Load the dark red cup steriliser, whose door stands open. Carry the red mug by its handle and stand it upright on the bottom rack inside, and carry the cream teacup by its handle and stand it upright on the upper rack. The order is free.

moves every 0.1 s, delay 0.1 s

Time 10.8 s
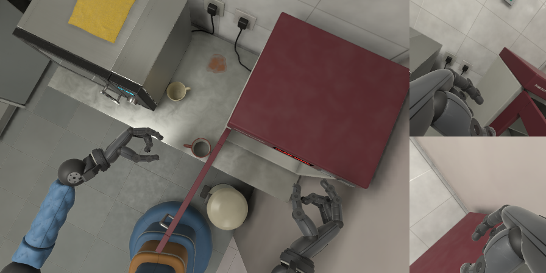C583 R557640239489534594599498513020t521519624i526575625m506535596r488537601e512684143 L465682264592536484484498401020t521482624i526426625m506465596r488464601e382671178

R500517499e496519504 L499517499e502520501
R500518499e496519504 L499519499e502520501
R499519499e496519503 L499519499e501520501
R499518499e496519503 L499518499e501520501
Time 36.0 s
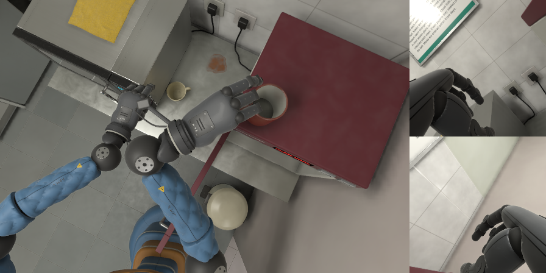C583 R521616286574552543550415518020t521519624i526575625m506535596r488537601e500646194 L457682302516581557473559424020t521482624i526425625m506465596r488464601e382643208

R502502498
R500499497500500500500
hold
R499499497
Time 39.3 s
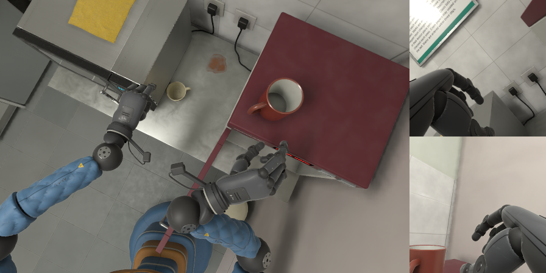C583 R534631257557543570568428489020t521518624i526575625m506535596r488537601e533682189 L458682302516581557473559424020t521482624i526425625m506465596r488464601e383643208

R504515479510491513500
R505514481509491513500
R504511484509492513500
R504507487509493514500
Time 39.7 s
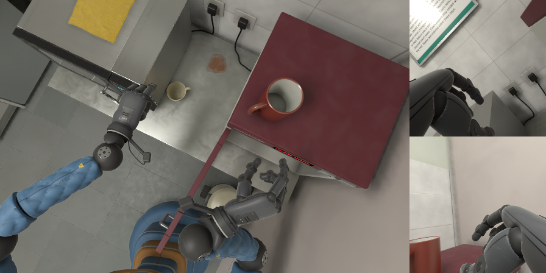C583 R536637250537542583583445490020t521518624i526575625m506535596r488537601e534694185 L458682302516581557473559424020t521482624i526425625m506465596r488464601e383643208

R504503490508493514500
R503500492507493515500
R503497495506493516500
R504495497506493516500
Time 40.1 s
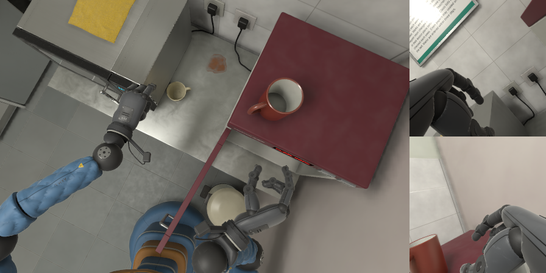C583 R537638247518539590594467495020t521518624i526575625m506535596r488537601e532698184 L458682302516581557473559424020t521482624i526425625m506465596r488464601e383643208

R504494498506493516500e493499503
R504495500505493516500
R503497504505493516500
R502500509505494515500
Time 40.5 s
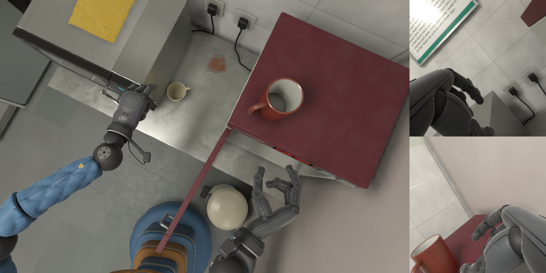C583 R538636248498533594600492505020t521518624i526575625m506535596r488537601e528698185 L458682302516581557473559424020t521482624i526425625m506465596r488464601e383643208

R501503512504496510500e500502499
R500505511502498504500e510502496
R500503506501500501500e508501497
hold
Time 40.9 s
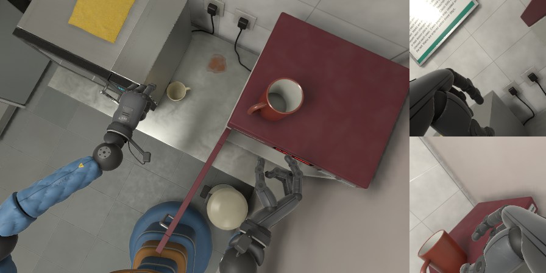C583 R538638253491530595600502508020t521518624i526575625m506535596r488537601e529698185 L458682302516581557473559424020t521482624i526425625m506465596r488464601e383643208

hold
R499498498500500500500
R499498499
R497494503497501497500
R495489508494501494500
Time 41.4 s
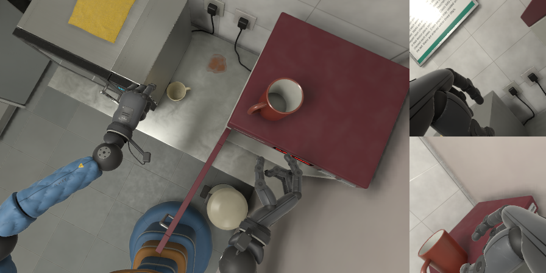C583 R538638253492530595600501508020t521518624i526575625m506535596r488537601e529697185 L458682302516581557473559424020t521482624i526425625m506465596r488464601e383643208

R492485513491502491500
R490483516489502488500
R490481517488502487500
R490481518488503487500
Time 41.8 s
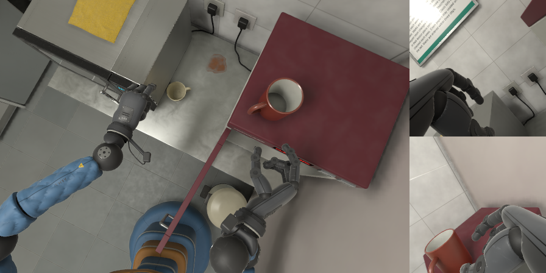C583 R535633259499542591599489506020t521518624i526575625m506535596r488537601e529688189 L458682302516581557473559424020t521482624i526425625m506465596r488464601e383643208

R490482518488503487500
R490482517488502487500
R491483516489502487500
R492484516490502487500
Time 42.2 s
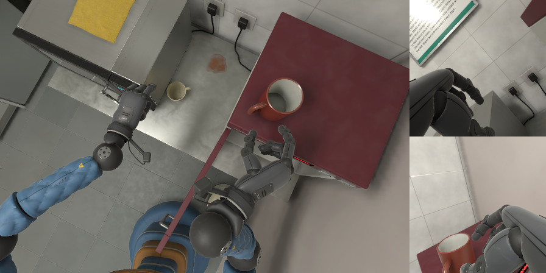C583 R531625268515559579594468506020t521518624i526575625m506535596r488537601e524670194 L458682302516581557473559424020t521482624i526425625m506465596r488464601e383643208

R492484516489502487500
R493484516489502487500
R494485515490502487500
R495486515490503487500
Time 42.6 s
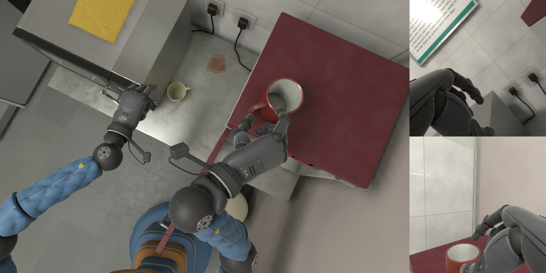C583 R529620275529566569588453509020t521518624i526575625m506535596r488537601e520660195 L458682302516581557473559424020t521482624i526425625m506465596r488464601e383643208

R496488514490503487500
R498489513490502486500
R500491512490502486500
R501493511490502486500e481475495
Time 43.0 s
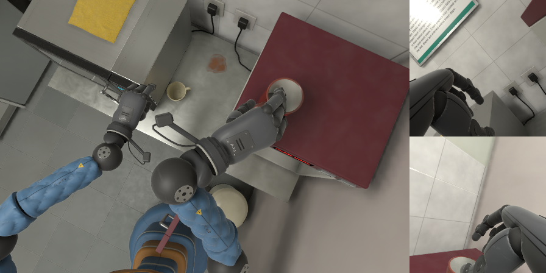C583 R528615282548569555575435516020t521518624i526575625m506535596r488537601e510645194 L458682302516581557473559424020t521482624i526425625m506465596r488464601e383643208

R502497510491502486500e482479495
R503501509492502487500e479482495
R502506506494501490500e486492498
R502509501497501494500
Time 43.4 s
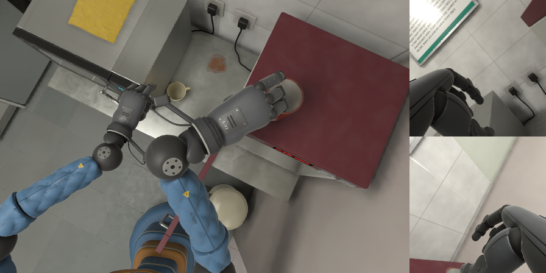C583 R530614287563564544561424523020t521518624i526575625m506535596r488537601e503638192 L458682302516581557473559424020t521482624i526425625m506465596r488464601e383643208

R502507499
hold
R499499496500500500500
hold
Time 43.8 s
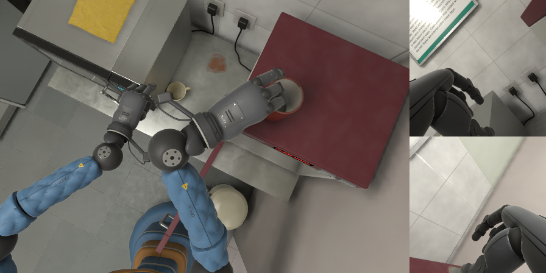C583 R530617288566562542558422524020t521518624i526575625m506535596r488537601e504639192 L458682302516581557473559424020t521482624i526425625m506465596r488464601e383643208

hold
hold
L500499498
R500503496
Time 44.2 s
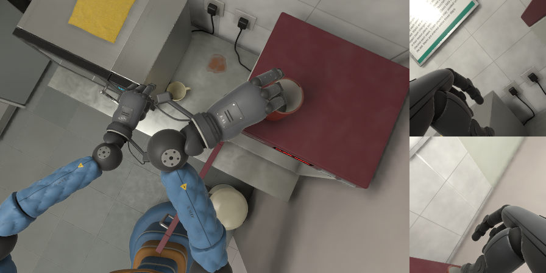C583 R530617288566562542558422524020t521518624i526575625m506535596r488537601e503639192 L458682302516581557473559424020t521482624i526425625m506465596r488464601e383643208

R500508496499500500500
R501516496499502500500e507509502
R501521495499503500500
R501523493499502500500
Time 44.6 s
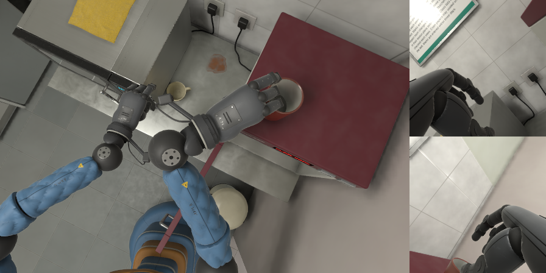C583 R530622288567563540558422524020t521518624i526575625m506535596r488537601e507642193 L458682302516581557473559424020t521482624i526425625m506465596r488464601e383643208

R502522489499502500500
R504515485500502500500
R506506480501502501500
R508500477502501501500
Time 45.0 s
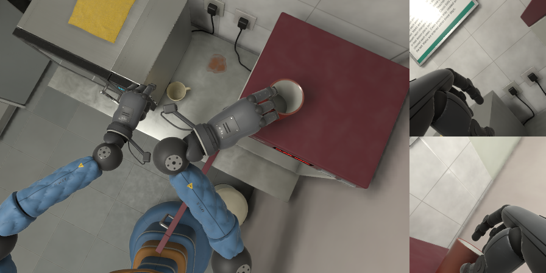C583 R531630283568563538559422523020t521518624i526575625m506535596r488537601e516651194 L458682302516581557473559424020t521482624i526425625m506465596r488464601e383643208

R510498478503501502500
R512499480504502502500
R514500482504502502500
R516499484504502502500
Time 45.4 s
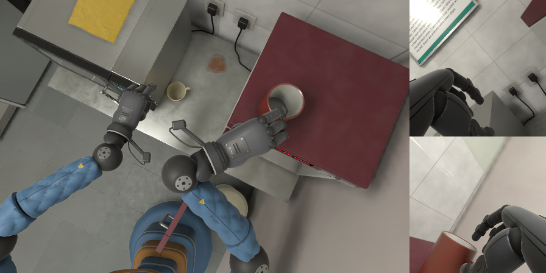C583 R536631274567562540561423517020t521518624i526575625m506535596r488537601e527656193 L458682302516581557473559424020t521482624i526425625m506465596r488464601e383643208

R517499486505502502500
R516498488505501502500
R513497490504501502500
R506493490
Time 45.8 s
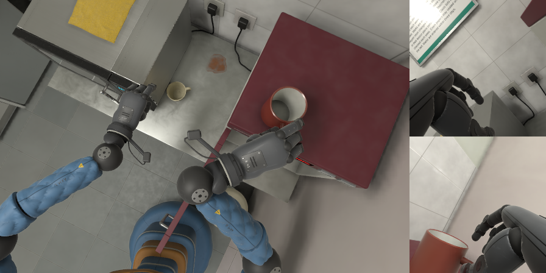C583 R544630269566562543564424511020t521518624i526575625m506535596r488537601e535660191 L458682302516581557473559424020t521482624i526425625m506465596r488464601e383643208

R496486488
R491481486502500502500
R494481487506499505500
R499486490510497508500
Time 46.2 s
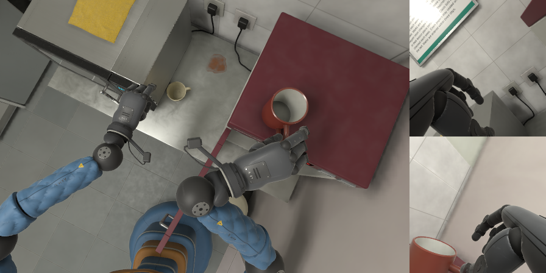C583 R543624264563562547568427507020t521518624i526575625m506535596r488537601e536658190 L458682302516581557473559424020t521482624i526425625m506465596r488464601e383643208

R503497492512496510500
R505505493512496511500
R505508493513496512500
R504508493513496512500
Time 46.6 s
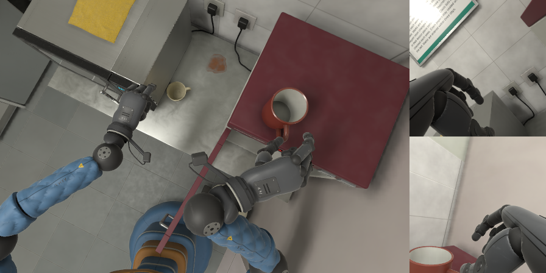C583 R544624262551562560578437500020t521518624i526575625m506535596r488537601e539661189 L458682302516581557473559424020t521482624i526425625m506465596r488464601e383643208

R504508493512496512500
R504508492512496512500
R504508491513496512500
R503507491512495512500
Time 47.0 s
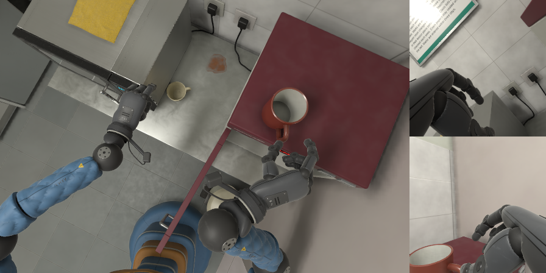C583 R545629260534557575588454495020t521518624i526575625m506535596r488537601e543669187 L458682302516581557473559424020t521482624i526425625m506465596r488464601e383643208

R503507490512495513500
R503506489511495513500
R502505489510494512500
R501504488510494513500
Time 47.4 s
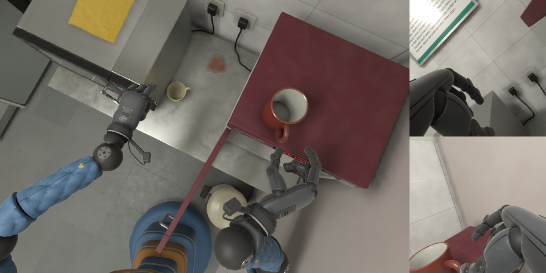C583 R547632256515547587597475497020t521518624i526575625m506535596r488537601e546681184 L458682302516581557473559424020t521482624i526425625m506465596r488464601e383643208

R501504487510493513500
R500505490510493513500e502520492
R501508494510493513500
R500509500508495510500
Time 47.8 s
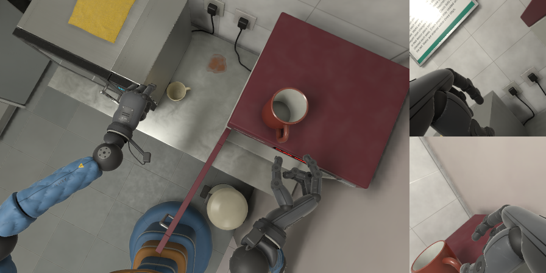C583 R547635252496534594600496505020t521518624i526575625m506535596r488537601e547690180 L458682302516581557473559424020t521482624i526425625m506465596r488464601e383643208

R499510507505497506500
R498507508
hold
R498498499500500500500
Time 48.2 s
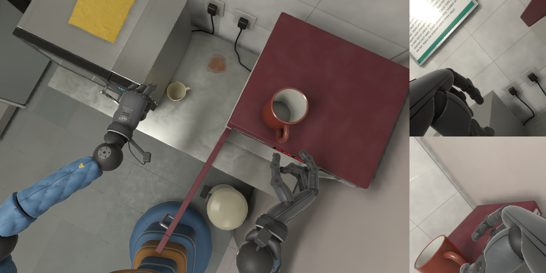C583 R547638255492529595600501508020t521518624i526575625m506535596r488537601e545694179 L458682302516581557473559424020t521482624i526425625m506465596r488464601e383643208

R499498498
hold
R498499501500502500500
R494500503500505500500
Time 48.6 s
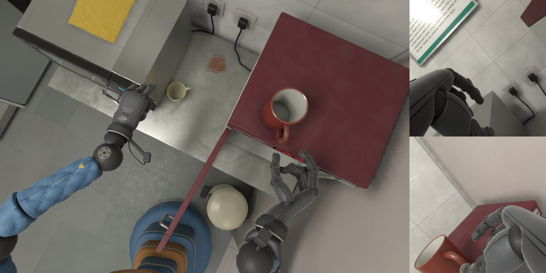C583 R547638255492529595600502508020t521518624i526575625m506535596r488537601e545694179 L458682302516581557473559424020t521482624i526425625m506465596r488464601e383643208

R492501507500507500500
R492502512500510500500
R494501514500509500500
R497499514
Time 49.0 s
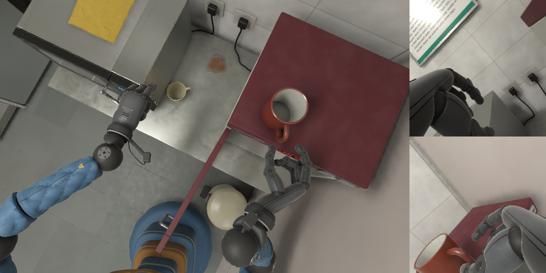C583 R544639260504530595600502496020t521518624i526575625m506535596r488537601e541693182 L458682302516581557473559424020t521482624i526425625m506465596r488464601e383643208

R500498511500502500500
R500498506
R499498502
R499499500
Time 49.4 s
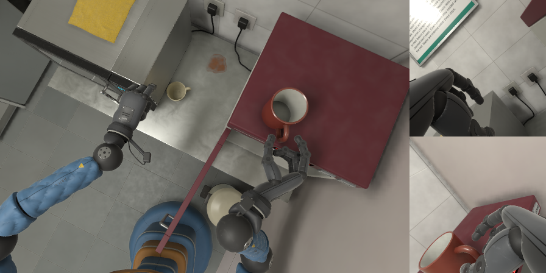C583 R544639264506530595600502493020t521518624i526575625m506535596r488537601e538691185 L458682302516581557473559424020t521482624i526425625m506465596r488464601e383643208

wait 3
R499498499
R498498500
hold
hold
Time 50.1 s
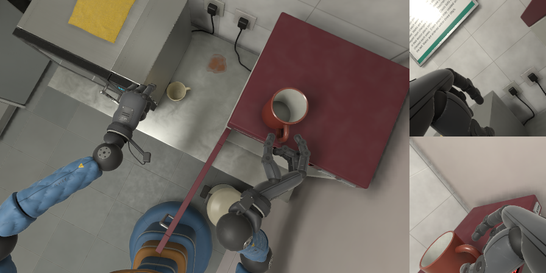C583 R544639265506530595600502493020t521518624i526575625m506535596r488537601e538691185 L458682302516581557473559424020t521482624i526425625m506465596r488464601e383643208

hold
Rt500511500i499491500
Rt500522499i498485497
Rt501522499i499485497
Ri499485496
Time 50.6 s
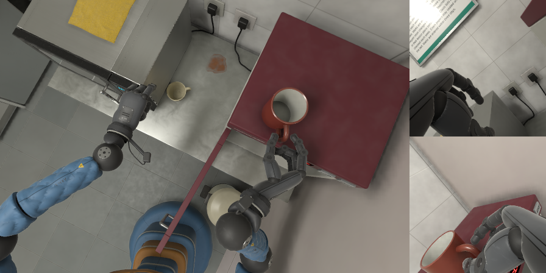C583 R544639265506530595600502493000t521535624i525562623m506535596r488537601e537690185 L458682302516581557473559424020t521482624i526425625m506465596r488464601e383643208

Rt501507499i499487496
Rt501510497i499487495
Rt501514495i499488495
Rt501518493
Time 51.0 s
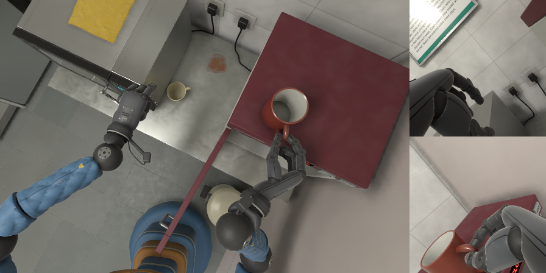C583 R544639265506530595600502493000t521536624i525558622m506535596r488537601e537690185 L458682302516581557473559424020t521482624i526425625m506465596r488464601e383643208

Rt501520492
Rt501522491
Rt502524489
hold
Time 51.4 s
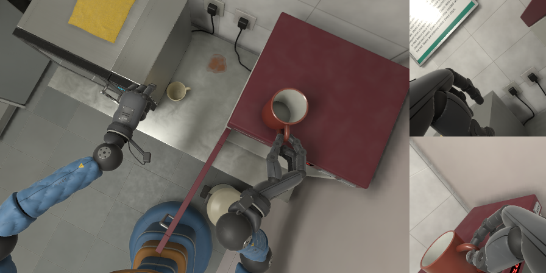C583 R544639265506530595600502493000t520539623i525560623m506535596r488537601e537690185 L458682302516581557473559424020t521482624i526425625m506465596r488464601e383643208

R499498499
R499495499
R499491498e502493502
R499485498e502489503
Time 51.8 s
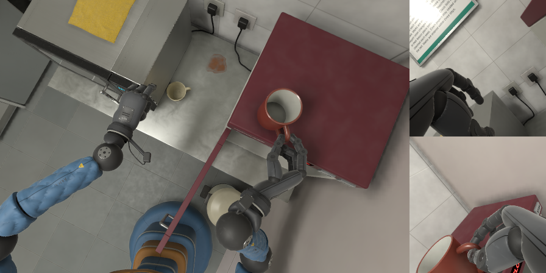C583 R544638265506530595600502493000t520542622i525562623m506536596r488537601e538689185 L458682302516581557473559424020t521482624i526425625m506465596r488464601e383643208

R499481498
R499482498
R499485498
R499491498
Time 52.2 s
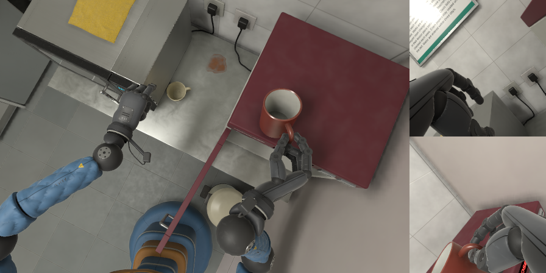C583 R544632265506530595600502493000t519543622i525563624m506536596r488537601e537685187 L458682302516581557473559424020t521482624i526425625m506465596r488464601e383643208

R499496498
hold
hold
R499500496
R500502493
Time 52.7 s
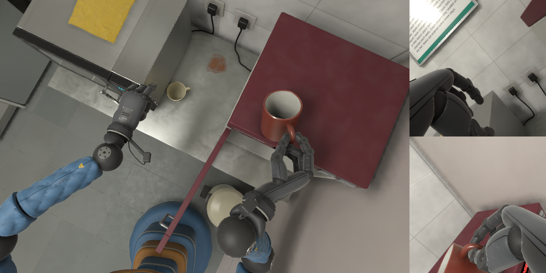C583 R544631265506530595600502493000t519543622i525563624m506536596r488537601e537684187 L458682302516581557473559424020t521482624i526425625m506465596r488464601e383643208

R501505490
R501507488
R502508488
R503509489
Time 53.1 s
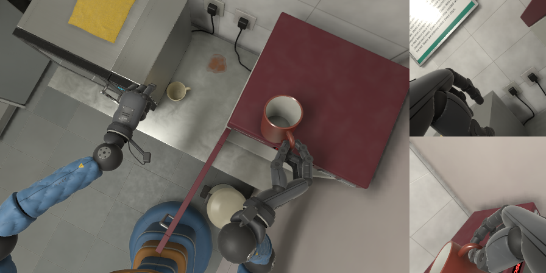C583 R545635260506529595600502493000t519543622i525563624m506536596r488537601e539688185 L458682302516581557473559424020t521482624i526425625m506465596r488464601e383643208

R502509490
R502508491
R502506494
R501503496
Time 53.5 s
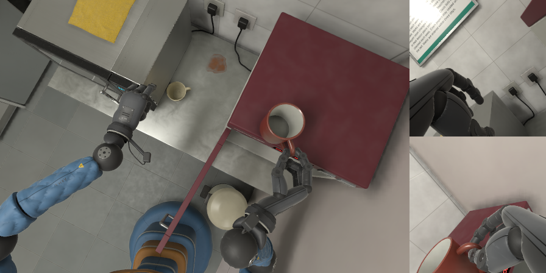C583 R546639257506530595600502493000t519543622i525563624m506536596r488537601e541692183 L458682302516581557473559424020t521482624i526425625m506465596r488464601e383643208

hold
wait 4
R498499499
hold
hold
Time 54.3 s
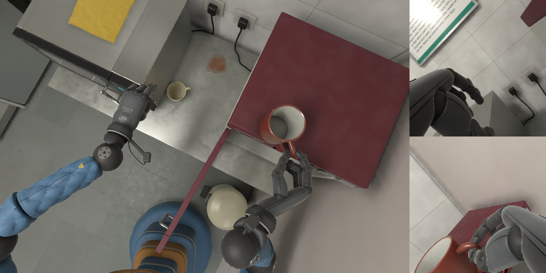C583 R547639257506529595600502493000t520543622i525563624m506536596r488537601e541693182 L458682302516581557473559424020t521482624i526425625m506465596r488464601e383643208

hold
Rt504481501i501508499
Rt509479501
Rt512478501
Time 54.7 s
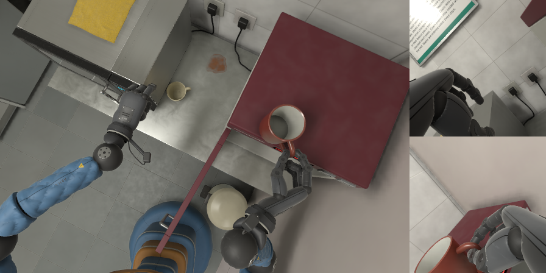C583 R546640257506530595600502493002t523533622i525567623m506535596r488537601e541693182 L458682302516581557473559424020t521482624i526425625m506465596r488464601e383643208

Rt503478499i501511500
Rt495490500i501506501
Rt491497501i500503502
hold
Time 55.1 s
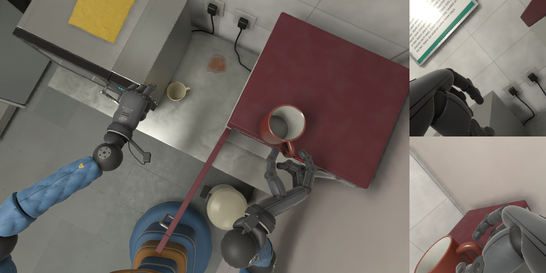C583 R546640257506530595600502493024t524515623i526576624m506535596r488537601e541693182 L458682302516581557473559424020t521482624i526425625m506465596r488464601e383643208

Rt497503501
hold
hold
R500498499500496500500
R500499499500492500500e508503494
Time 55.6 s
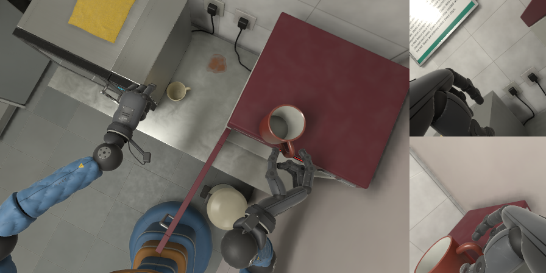C583 R546640257506530595600502493020t521518624i526575625m506535596r488537601e541693182 L458682302516581557473559424020t521482624i526425625m506465596r488464601e383643208

R501500500500489500500
R502500501501487500500
R501501501501489500500
R501500501500493499500
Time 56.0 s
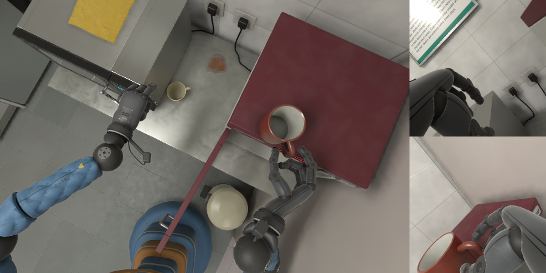C583 R547640258489529595599502511020t521518624i526575625m506535596r488537601e545696178 L458682302516581557473559424020t521482624i526425625m506465596r488464601e383643208

R500499500500496499500
hold
hold
Rt500507500i500493500
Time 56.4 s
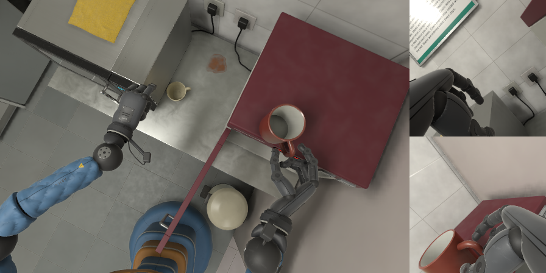C583 R547641258485529594599501516020t521518624i526575625m506535596r488537601e546696177 L458682302516581557473559424020t521482624i526425625m506465596r488464601e383643208

Rt500521500i499492501
Ri499485497
Rt500517499i498484496
Ri499484495
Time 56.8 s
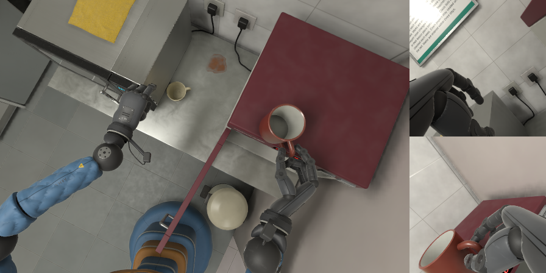C583 R547641258485529594599501516000t521536624i525563624m506535596r488537601e546696177 L458682302516581557473559424020t521482624i526425625m506465596r488464601e383643208

Ri499487496
Rt501504499i499487495
Rt501507498i499486493
Rt501510496i499485492
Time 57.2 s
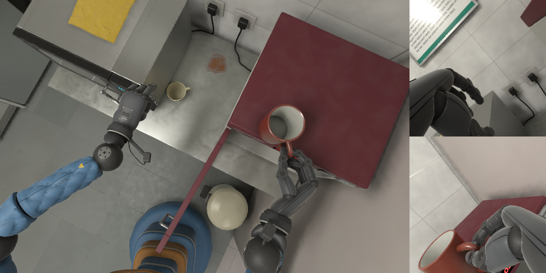C583 R547641258485529594599501516000t521538624i524552621m506535596r488537601e546696177 L458682302516581557473559424020t521482624i526425625m506465596r488464601e383643208

Rt502514494
Rt502517493i499486492m500500501
Rt502520491i499486491
hold
